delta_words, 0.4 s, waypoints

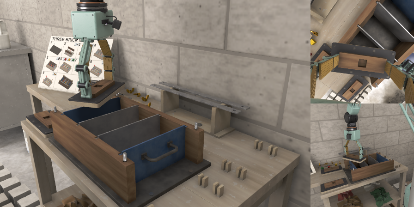R -191 266 869, -1 100 2, -27 1 -96, 149. Base. Camera 448, -1 35 94, 100 2 0

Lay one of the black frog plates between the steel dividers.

R right 75 down 13 near 107 tipnear 1 cw 28 close 9 B500500500
